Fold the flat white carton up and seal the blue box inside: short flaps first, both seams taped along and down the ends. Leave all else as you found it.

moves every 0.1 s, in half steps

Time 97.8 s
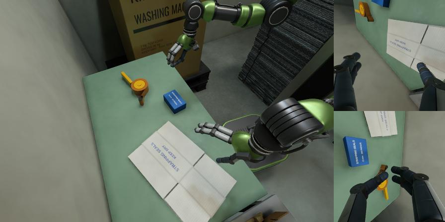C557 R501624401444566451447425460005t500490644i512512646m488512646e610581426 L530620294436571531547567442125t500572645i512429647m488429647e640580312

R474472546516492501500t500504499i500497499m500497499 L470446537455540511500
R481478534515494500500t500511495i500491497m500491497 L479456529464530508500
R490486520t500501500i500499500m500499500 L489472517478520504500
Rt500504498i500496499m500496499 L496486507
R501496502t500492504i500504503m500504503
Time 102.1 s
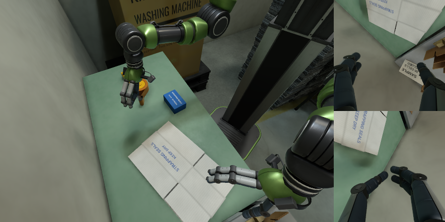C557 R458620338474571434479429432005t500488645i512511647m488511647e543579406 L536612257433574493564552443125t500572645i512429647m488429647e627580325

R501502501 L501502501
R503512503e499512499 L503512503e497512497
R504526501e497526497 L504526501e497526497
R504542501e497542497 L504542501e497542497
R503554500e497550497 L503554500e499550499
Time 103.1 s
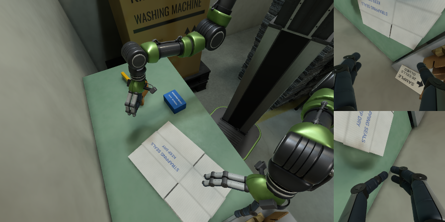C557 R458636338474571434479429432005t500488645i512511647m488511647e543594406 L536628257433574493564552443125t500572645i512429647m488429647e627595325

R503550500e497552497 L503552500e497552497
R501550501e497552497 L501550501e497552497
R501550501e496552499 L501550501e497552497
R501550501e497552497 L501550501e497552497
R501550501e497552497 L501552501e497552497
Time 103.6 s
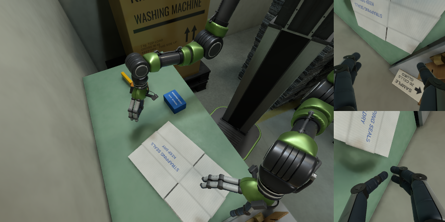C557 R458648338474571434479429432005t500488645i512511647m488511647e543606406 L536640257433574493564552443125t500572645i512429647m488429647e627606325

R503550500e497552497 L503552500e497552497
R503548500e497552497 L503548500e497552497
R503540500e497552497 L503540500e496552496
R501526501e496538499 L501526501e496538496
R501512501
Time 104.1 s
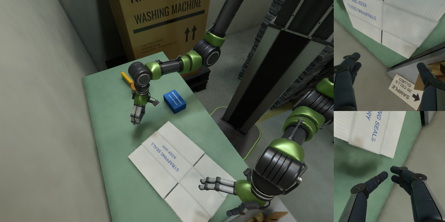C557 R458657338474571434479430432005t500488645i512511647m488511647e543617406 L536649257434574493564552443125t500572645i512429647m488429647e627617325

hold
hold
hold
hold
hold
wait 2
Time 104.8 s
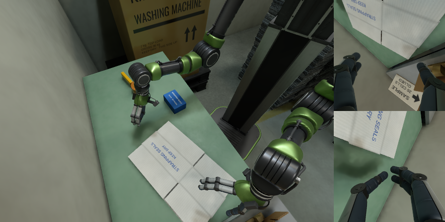C557 R458658338474571434479429432005t500488645i512511647m488511647e543617406 L536650257433574493564552443125t500572645i512429647m488429647e627618325

R506516494 L501516499
R509536489 L499536496
R513556482 L494556494
R514566478 L492566491
R515574475 L492572491500498500500
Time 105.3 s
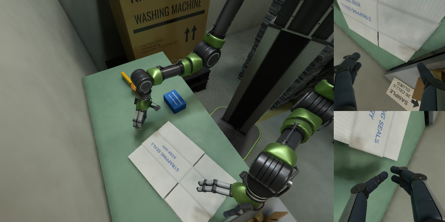C557 R460665335474571434479429432005t500488645i512511647m488511647e544618406 L535657256433574494564552443125t500572645i512429647m488429647e626618325

R515576475 L492574491
R516572476 L492572491
R517564478500498500500 L492566494
R519554479 L490554498
R519542482 L489544503
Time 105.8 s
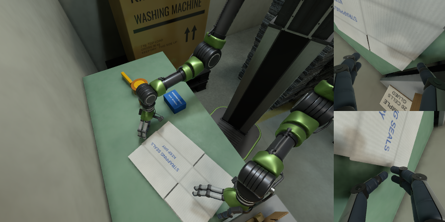C557 R462679330475571434480430432005t500488645i512511647m488511647e544617404 L533671254434574493564552444125t500572645i512429647m488429647e625617324

R519526482 L489526505
R519512482 L489512508
R514502489
L497500506
R507498496 L499500504
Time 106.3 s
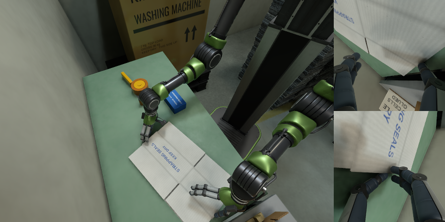C557 R465684327475571434480430432006t500488645i512511647m488511647e544617403 L530676255434574493564552444126t500574645i512429647m488429647e623616323

R507496496 L499500504501500501500t500498501
R507492496 L499500504503500503500
R509490494 L500500506t500496502
R509484494500498500500 L500500508503500506500
R510480493 L498500510503502509500t500494502
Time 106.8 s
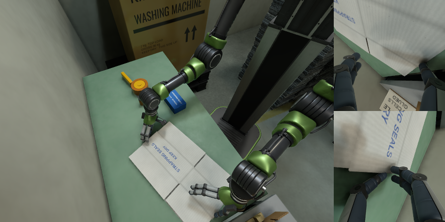C557 R465682327475571434480430432008t500486646i512511647m488511647e545617403 L530675255433574493564552444126t500575644i512429647m488429647e623616323

R510474493500496500500t500503499 L498498513504504510500t500494503
R509472492t500504499 L497498514505506511500t500493503
R506468494499496499500t500505499 L495500518507510513500t500493503
R500464497499494499500 L497500523507516516500t500491503
R494458503499494499500t500506498 L498500530511522520500t500489504
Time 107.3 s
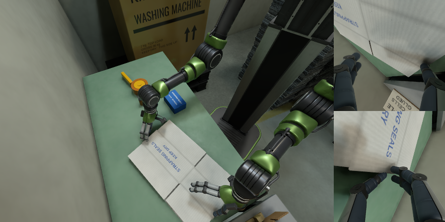C557 R466677326476571434482430431008t500486646i512511647m488511647e545617403 L529674257429570497558556441126t500579643i512429647m488429647e626617325

R486456511499494499500 L498498535514528526500t500485505
R477452517499492499500t500505498 L495498538517532529500t500483506
R471450522499492499500 L492498544519536531500t500481507
R466448525499490499500 L486498549522538531500t500479507
R461450526499490499500 L481498555525538534500t500478507
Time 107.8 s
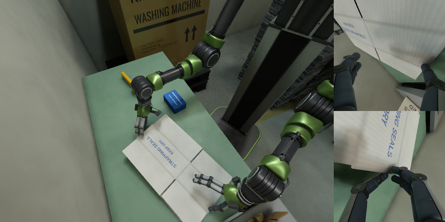C557 R460667330480571433485430430004t500489645i512511647m488511647e541616403 L529672264420558518534567435126t500580642i512429647m488429647e630619325

R459450529499490499500 L474500559526538533500t500477507
R459450529499490499500t500502500 L466502563529534533500t500476507
R459452529499488499500 L459502567529528530500t500475508
R463456528499488499500 L454502570531520529500t500473508
R464460526499488499500t500502500 L449502574531514529500t500474507
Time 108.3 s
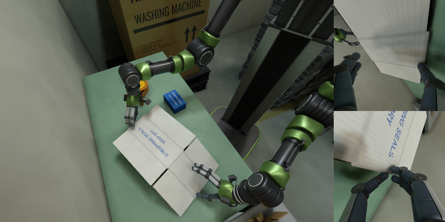C557 R451657337485571431490430430003t500491645i512511647m488511647e534613404 L523671275417539540508580440123t500569646i512429647m488429647e628618323

R466460528500490500500 L448496567526506527500
R470462526500488500500t500498501 L448496570525502526500t500483504
R473464524499488499500t500496502 L449494569525500526500
R478468521499488499500t500495502 L451494564524500524500t500486504
R484472515500490497500t500493502 L454496559521500524500t500488503
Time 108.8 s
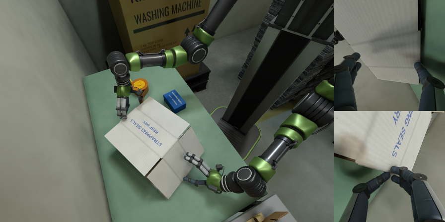C557 R443648343490570430496429429000t500494644i512511647m488511647e526609404 L514671287413519545495588453119t500565648i512429647m488429647e626617324

R496476507501490499500t500492503i500499500 L460496553519500523500t500490503
R503480500501490499500t500492503 L467496546519500523500t500491502
R513484493500492500500t500492503 L475496538518500521500t500493502
R521488488499492499500t500494502i500498500 L483494525517500520500t500494502
R529490481 L491494514515502519500t500496501
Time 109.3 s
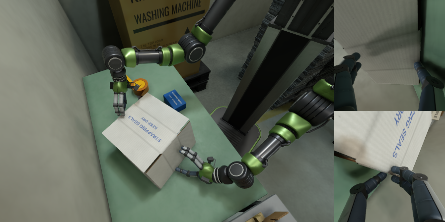C557 R443643343494571429500429429010t500485647i512512647m488511647e524607404 L508671294410503544484591463119t500566648i512429647m488429647e623616324

R533494476501494499500t500499500 L498494507514502517500t500497501
R534496475501494499500t500501500i500496499 L504496501512502516500t500497501
R533498476t500502500 L506496500511502514500t500498501
R529500481500496500500t500503499 L504494499508502511500
R521500485t500503499i500495499 L503494500507502510500t500498500
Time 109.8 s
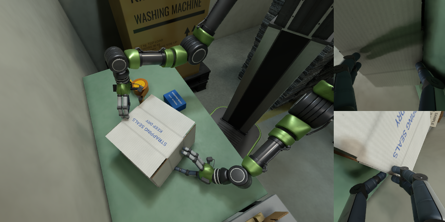C557 R449641338497571429502429429010t500485647i512513647m488511647e527608402 L509670294411491544476592470123t500569647i512429647m488429647e621615322

R516502490t500504499i500494498 Lt500498500
Rt500504499i500493498 Lt500498500
Rt500505499 Lt500498501
Rt500505498i500492497 Lt500498501
Rt500505498i500491497 Lt500498501
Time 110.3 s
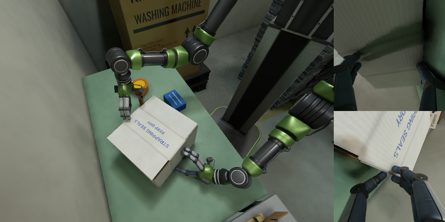C557 R450641337497571429503429429009t500486646i512514648m488511647e528609402 L509670294411489544474592471124t500571646i512429647m488429647e620614321

Rt500505498i500490497 Lt500498501
Rt500506498i500489496 L511484492
R504500499 L533468474t500499500
R509500497t500506498i500488496 L553444457t500499500
R513500493500498500500t500506498i500488496 L567420449t500502499
R519502488500496500500i500488495 L569398447
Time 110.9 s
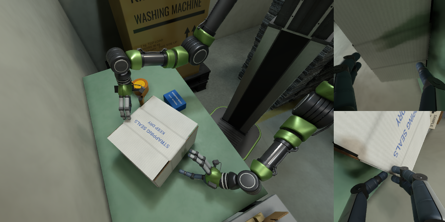C557 R450641337498570429503429430007t500488646i512513648m488511647e528609402 L515663288411488545474592472124t500570646i512429647m488429647e627617323

R524502485500494500500 L567386449
R527504482501494499500t500505498i500488495 L563384450
R531506478503494500500i500488495 L563384450t500501500
R536510474503492500500t500503498 L559390454
R544514468500490500500 L553402460
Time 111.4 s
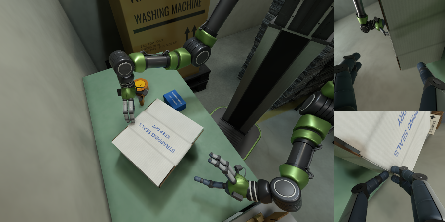C557 R456642332501571429506429429004t500491645i512512647m488511647e530610400 L529639277411488544474592471126t500572646i512429647m488429647e636620325

R549520464500488500500t500502499i500488495 L540426469
R554528458500486500500t500501500 L524456482
R556534460500486500500t500500501i500488495
R554538461500486500500t500499501
R547540465500488500500t500498501
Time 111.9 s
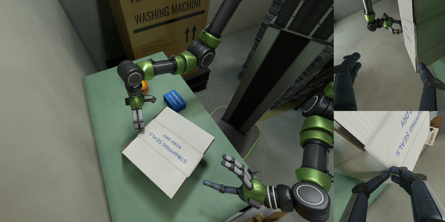C557 R466647324507570429512429431002t500492645i512510646m488511647e535612398 L534630273411488544473592472126t500572646i512429647m488429647e638621324

R541542471501488499500t500497501i500489496
R536538477503490500500
R531530478501492501500i500496499
R526522483i500498499
R520512486500496500500i500502501
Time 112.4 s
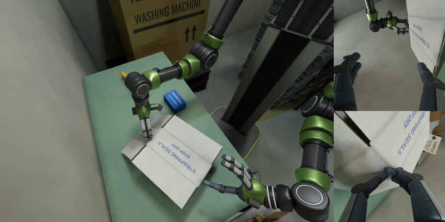C557 R473654318511571430517430431000t500489645i512501643m488511647e538613397 L534630273411488545473592472126t500572646i512429647m488429647e638621324

R514508492i500505503
R511508495t500499500i500506503
Ri500508504
Ri500510505
Rt500498501i500512506
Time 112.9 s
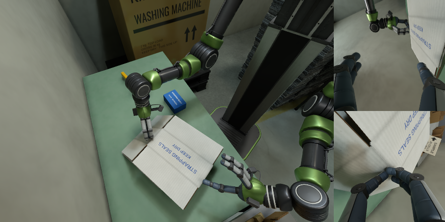C557 R474654318512571431518430431000t500490645i512502642m488511647e538613397 L533630274411488545473592472126t500572646i512429647m488429647e638620324

Ri500514506
Ri500511505
Ri500509504
Rt500501500i500505502
Ri500502501
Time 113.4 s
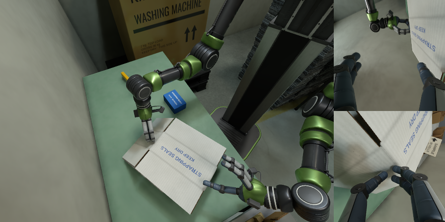C557 R475655317513571431518430431008t500488646i512515649m488511647e539613397 L534630273411488545473592472126t500572646i512429647m488429647e638621324

hold
Ri500499499
Ri500497499
Ri500496498
Ri500496498
hold
Ri500497499
hold
Ri500498499
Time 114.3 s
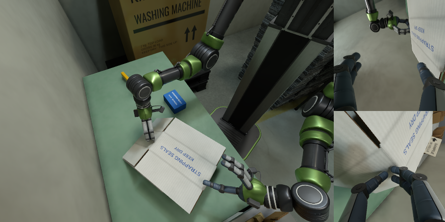C557 R475655317513571431518430431005t500489646i512510646m488511647e539613397 L534630273411488545473592472126t500572646i512429647m488429647e638621324

hold
hold
hold
hold
Ri500500501
hold
hold
hold
Ri500501500
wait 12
Ri500501500
hold
hold
hold
hold
hold
hold
R500496503
R489480511499502501500
R476460524499506501500
R456440540500508500500
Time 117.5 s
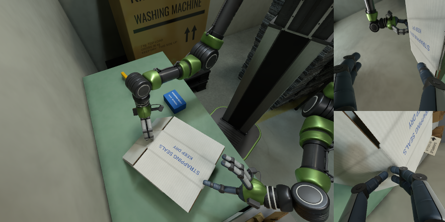C557 R473653318512571430517429431005t500489646i512511646m488511647e538613397 L534630273411488545473592472126t500572646i512429647m488429647e638621324

R438430554500512500500
R425426564500512500500
R417432572500514500500
R410446579500516500500
R405464583500516500500
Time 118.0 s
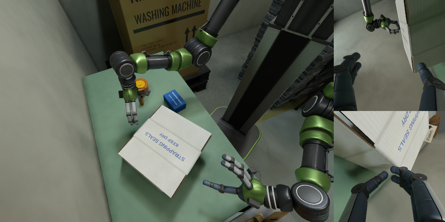C557 R459640330506571430511429430005t500489646i512511646m488511647e529609399 L534630273411488545473592472126t500572646i512429647m488429647e638621324

R403478586500516500500
R405494583497514500500 L500500503
R430530571489504497500 L494512506
R458570555477492494500 L487530513
R484602541470484492500 L479550518
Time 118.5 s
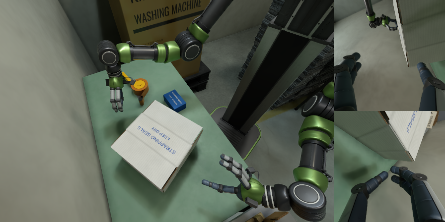C557 R440641347503567425505425434005t500489646i512511646m488511647e520605406 L533632274411488545473592472126t500572646i512429647m488429647e637621325

R497612528466480494500 L471564525
R517610509470482495500 L464578529
R534602489477486497500 L461586532
R546582475487492498500 L460590533
R546558470 L460590533
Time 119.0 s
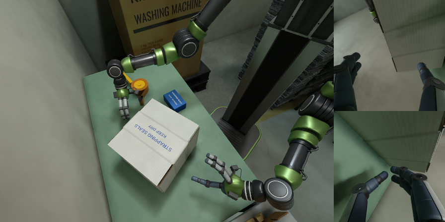C557 R443663348515551415509414450005t500489646i512511646m488511647e519605410 L525648280412488545473592472126t500572646i512429647m488429647e634620324

R533530476 L458586535
R520514489 L458578535
L461564535
L467550532
L478530521
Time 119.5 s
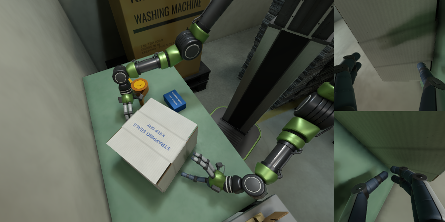C557 R447668345515550415509413451005t500489646i512511646m488511647e521606409 L516664287412487545473592472126t500572646i512429647m488429647e626617321

hold
R503496500
hold
hold
hold
R507498490500498500500 L500498503500498500500
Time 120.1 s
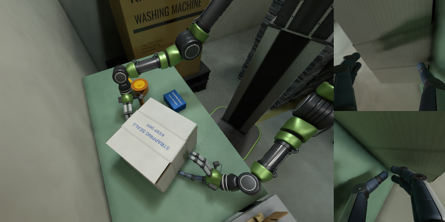C557 R447667345515550415509413451005t500489646i512511646m488511647e521606409 L514666288411488545473592472126t500572646i512429647m488429647e625616321

R512498478500496500500 L499498504500496500500
R516498471 L496498507
R516498471500496500500 L494498506500496500500
R516498471500496500500 L494498506500494500500
R515496472500494500500 L494498506
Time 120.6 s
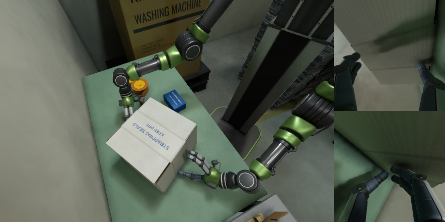C557 R449668340518550415510413451005t500489646i512511646m488511647e521606407 L513666289410488542474592471126t500572646i512429647m488429647e625617322

R513496473 L496498507499494501500
R513496476500496500500 L496496504
R512498483 L499498504
R509498492500498500500
R507500496i500502502
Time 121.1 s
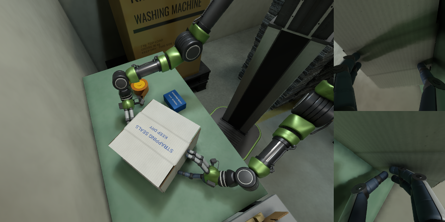C557 R451667336520550416511413451004t500489646i512508645m488511647e521605405 L512666290409488540475592470126t500573645i512429646m488429647e626617324

Ri500503502 Lt500499500
Ri500504503
Ri500505503
Ri500506503
Ri500507503
R507498496 L500494503501500499500
R507492496i500508503 L500488503504500496500
R509482497 L500480503509500494500i500501501
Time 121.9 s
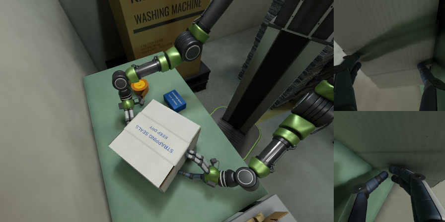C557 R451667335520550416511413451003t500489646i512507646m488511647e521605405 L512665290409488540475592470126t500572645i512429646m488429647e626617324

R508474500i500509503 L500470506514500492500t500499501
R508464500 L501462507519500488500
R510456502i500510503 L501452510523500483500
R511450503i500511504 L503448511529500481500t500498500
R513448504 L504446513531500478500
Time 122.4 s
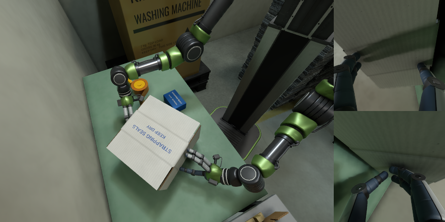C557 R451659336520550416511414451004t500489646i512508646m488511647e523607405 L513658290408492538485597483126t500573646i512429647m488429647e629619326

R515450507500498500500i500512504 L508448514533500476500
R518452507 L510452516534498475500t500498501
R520456509i500512503 L512456519534498475500i500501500
R520460512 L512458521534498475500
R521466513499496499500i500512503 L514462523534500475500
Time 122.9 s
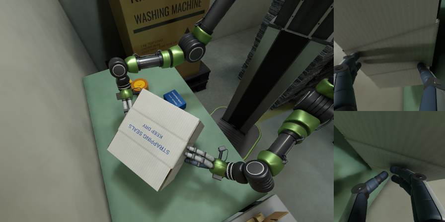C557 R453650338520551416512414451005t500489646i512510646m488511647e525609407 L515649293406500535503600507126t500572645i512428647m488429647e632620328

R521470513 L515468524536500476500
R522474512 L515474524536500476500t500498501
R524478513 L515478524536500476500
R525484515500498500500i500510504 L515482524536500476500
R524490516 L515488527536500476500i500502501
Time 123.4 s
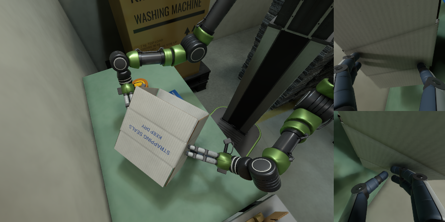C557 R456645342521550416512413451005t500489646i512511646m488511647e528611409 L519644297407508536520593532126t500572646i512428646m488429647e632620329

R522494514500496500500 L515492527536500476500
R521498513 L514498526534498475500
R522504512 L514504523534498475500
R522510512500498500500 L514508523536500476500i500503501
R521516510 L512514521536500476500
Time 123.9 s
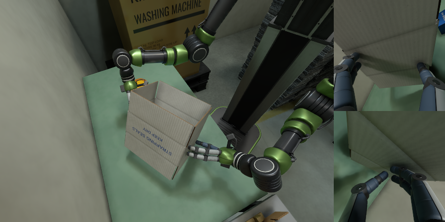C557 R459645345522550416513413452005t500489646i512510647m488511647e531613411 L522644301408514537533579552126t500572646i512428646m488429647e632620329

R520520509 L511518520536500476500
R518524507500498500500i500512504 L510524519536500476500
R517530506 L507528516536500476500i500504501
R514532506 L504530513531500478500
R511530503 L503528511529500481500
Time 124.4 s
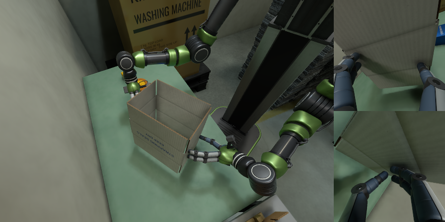C557 R461650347523550417513413452005t500489646i512510647m488511647e533614412 L525650304411520541545554571126t500572646i512428646m488429647e630619326

R511526500 L500524508521500485500t500498500
R510522499 L500520506517500489500
R510518499 L499514504511500492500
R509514497i500513504 L499512504509500494500i500505502
hold
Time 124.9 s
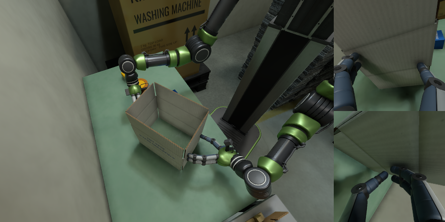C557 R462655348523550417513413452005t500489646i512511647m488511647e534615412 L525654305413522544549541577126t500571645i512427646m488429647e628618324

R509506497i500512503 L497506506503502497500
R506502500 L499502504
R501502501500498500500 L504502501t500500501i500508503
R494500506i500510503 L510502496i500509503
R484500512 L520500489t500501500i500509503
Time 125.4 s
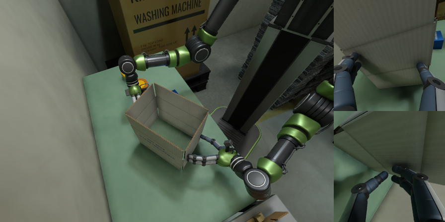C557 R461656348524550417513413452008t500489646i512516648m488511647e533614412 L526655304413523544550539578125t500571646i512429647m488429647e628618324

R483498514i500505502 L523498486i500507502
R487498513i500497499 L519498490i500499499
Ri500491497 Li500495499
R500498503i500491497 Lt500501500
Li500496499
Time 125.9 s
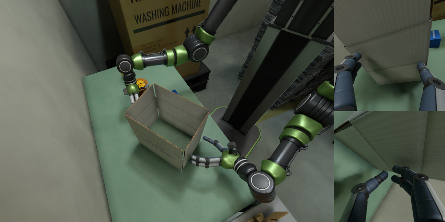C557 R459656350524550417513413452007t500489646i512514648m488511647e531613413 L529655303413523544550539577125t500572646i512430647m488429647e629618323

Ri500497499
R501492501t500496500i500502500m500504500 L504496499
R487466510500502500500t500487500i500511500m500512500 L516492490500498500500
R471440519499508499500t500479500i500520500m500520500 L526486481500496497500
R443434527499532490500t500476500i500524500m500524500 L527486468502488490500
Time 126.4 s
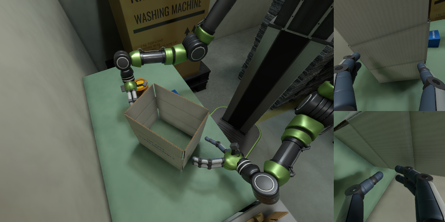C557 R455650352522550416511413452034t500474646i512524647m488524647e530612413 L531654301413524543549538578126t500572646i512429647m488429647e630618324

R422448531497556483500 L519490459505478482500
R408470534498576475500 L506496455507468473500
R403484538498586472500 L496500456509462469500
R405494545496590470500 L492500457510458468500
R407498554495592469500 L495500460513456468500
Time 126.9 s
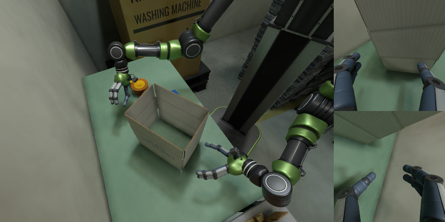C557 R435645360482548414469414459060t500461646i512538647m488538646e525610416 L531654291411540524535525590126t500572646i512429647m488429647e633620325

R411500564493592467500 L499498462515456469500
R417502572495590466500 L502494462516456471500
R425506578493590465500 L505492465517454472500
R431508584493590465500 L506490466520454472500
R439512590492590463500 L509490469523454475500
